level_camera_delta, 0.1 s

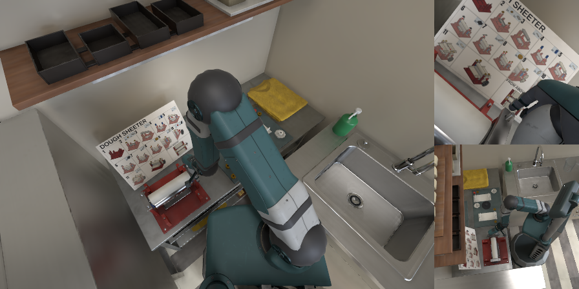R -122 805 360, -4 100 -3, -61 0 79, 69, tips 15 -11 124, 15 105 124, 6 43 70. Base. Camera 971, 0 85 53, 100 0 0

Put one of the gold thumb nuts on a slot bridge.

R500500500500500500499t500501500i500500501m500500504
